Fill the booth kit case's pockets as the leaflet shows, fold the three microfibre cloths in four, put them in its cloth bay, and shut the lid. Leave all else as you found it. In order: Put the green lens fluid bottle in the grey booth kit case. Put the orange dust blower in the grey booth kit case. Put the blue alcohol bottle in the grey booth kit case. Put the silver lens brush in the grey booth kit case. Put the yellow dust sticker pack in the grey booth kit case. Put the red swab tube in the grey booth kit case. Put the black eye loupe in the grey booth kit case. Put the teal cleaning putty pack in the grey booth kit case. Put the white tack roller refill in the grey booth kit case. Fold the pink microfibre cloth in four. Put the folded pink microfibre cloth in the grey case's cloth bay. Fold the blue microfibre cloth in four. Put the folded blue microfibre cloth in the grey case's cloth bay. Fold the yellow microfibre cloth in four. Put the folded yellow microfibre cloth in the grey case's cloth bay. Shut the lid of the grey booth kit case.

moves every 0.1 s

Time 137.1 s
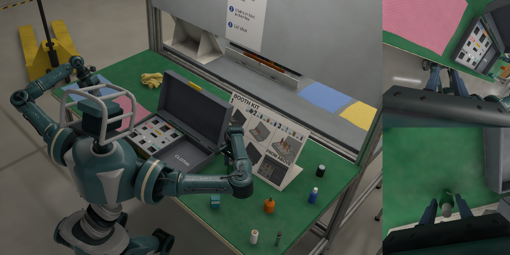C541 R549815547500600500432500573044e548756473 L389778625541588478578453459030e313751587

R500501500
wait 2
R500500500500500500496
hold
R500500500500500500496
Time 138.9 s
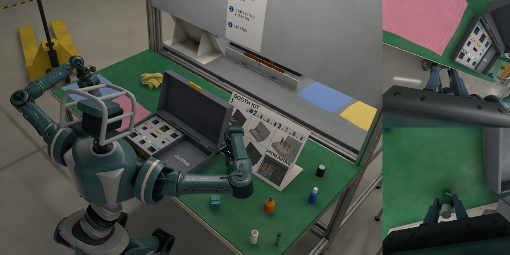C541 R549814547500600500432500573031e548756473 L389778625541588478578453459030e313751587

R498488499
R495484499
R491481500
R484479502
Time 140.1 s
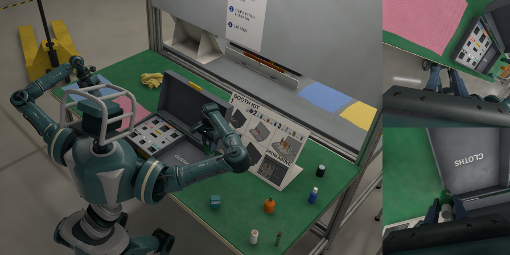C541 R521797563500600499432501574031e545742490 L389777625541588478578453459030e313751587

R467501534e489486540 L500500500
R467501534e487489540
R468500534e484490540
R468500534
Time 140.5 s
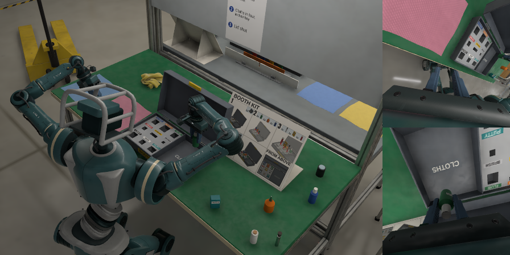C541 R507797577500600499432501574031e539736508 L389778624541588478578453459030e313751587

R468501534
R467500534
R468500533
R470501531e476498534
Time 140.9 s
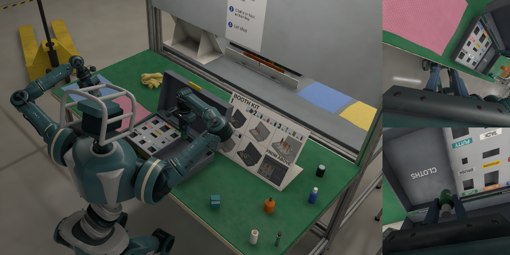C541 R493797592500600500432501574031e530735524 L389777625541588478578453459030e313751587

R473503528e477499530
R477505524e480502525
R482508519e484505520
R487510514e489505514
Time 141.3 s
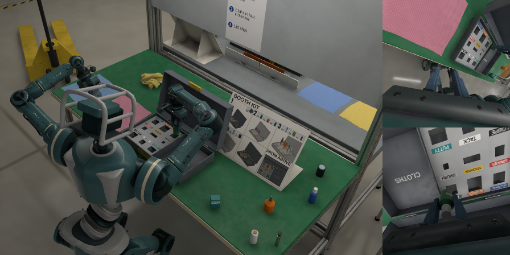C541 R484800601500600500432500574031e521736535 L389778625541588478578453459030e313751587

R491511510
R494512506
R497511504
R499509502
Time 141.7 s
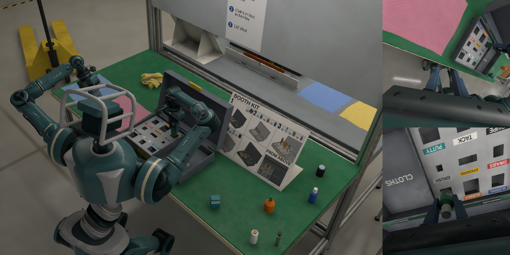C541 R482804603500600500432500574031e519738539 L389778625541588478578453459030e313751587

R500506501
hold
hold
hold
R501501500
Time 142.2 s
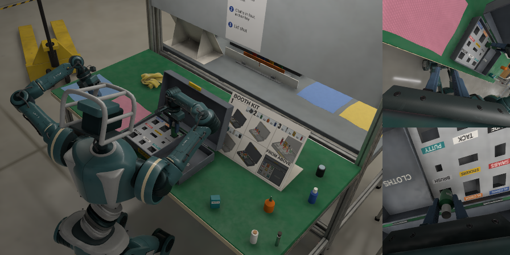C541 R482806604500600500432500574031e519739539 L389778625541588478578453459030e313751587

R501502501
R501503501
R500503501
R500504500
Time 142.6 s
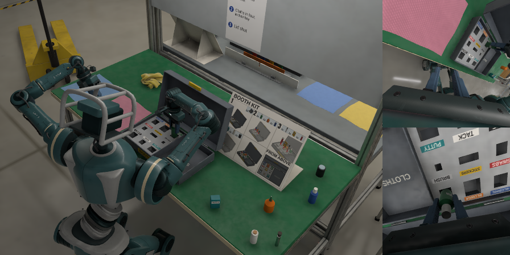C541 R483807604500600500432500574031e519739540 L389778625541588478578453459030e313751587

R500504500
R500504500
R500503500
hold
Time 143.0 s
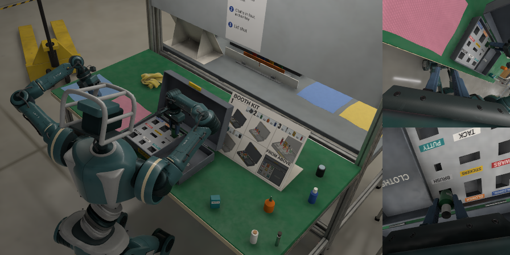C541 R483809604500600500432500574031e519740540 L389778625541588478578453459030e313751587

hold
hold
R500503500
R499506500
R500508500
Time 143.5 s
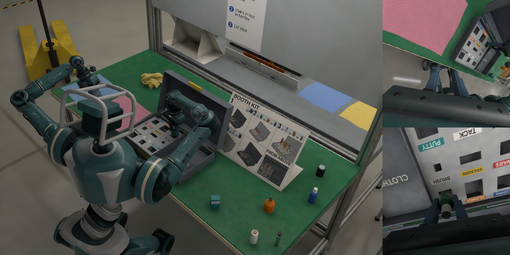C541 R482810604500600500432500574031e519741540 L389778625541588478578453459030e313751587

R500507500
R500507500
R500507500
R500505500
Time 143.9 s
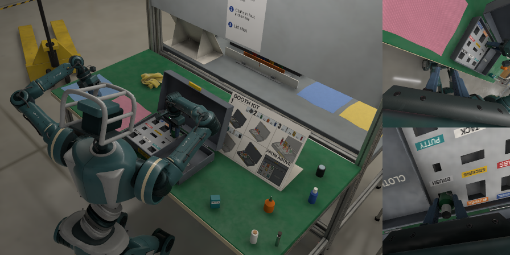C541 R482813604500600500432500574031e519742541 L389777624541588478578453459030e313751587

hold
hold
R500502500500500501513
hold
hold
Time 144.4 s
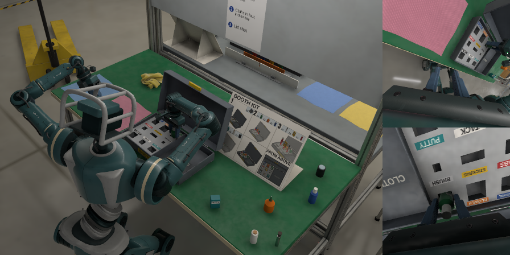C541 R482814604500600500432500574042e519743541 L389778625541588478578453459030e313751587

hold
hold
hold
R500496500
R500491500
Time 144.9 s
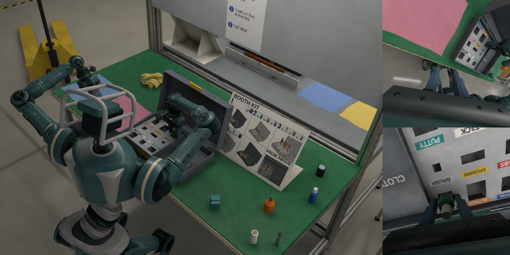C541 R482814604500600500432500574044e519742540 L389777625541588478578453459030e313751587

R500482500
R500475500
R502470498e498484493
R504470494499500500503
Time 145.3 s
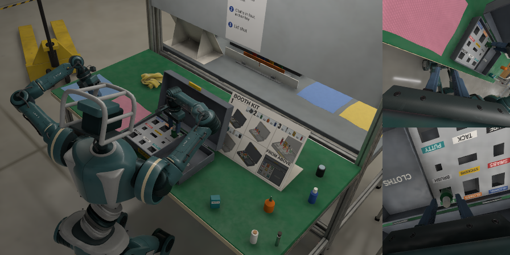C541 R483804604500600500432499574044e519738539 L389778625541588478578453459030e313751587

R509475488
R513482482
R517487478
R519490475500500500503
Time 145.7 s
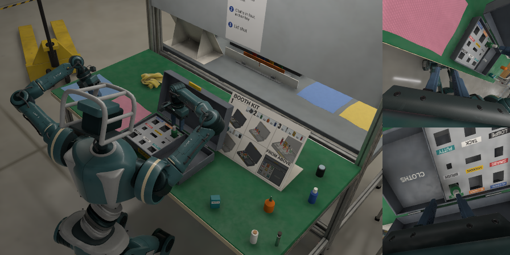C541 R487796598500600500432500574047e524734531 L389778625541588478578453459030e313751587

R521492472
R523493471500501499500
R527495469e519497466
R530498467500502500500e520500462
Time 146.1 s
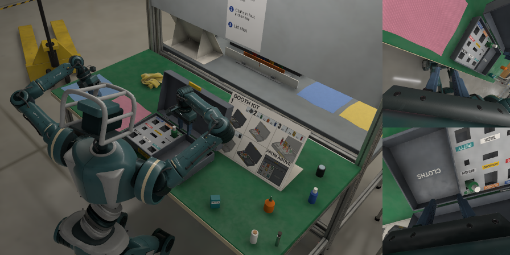C541 R497792585500600500433500574050e532733518 L389778625542588478578453459030e313751587

R533499465500503500500e521505459
R535500464499503500503e519508458
R535499463499503500500
R535500463499503500504
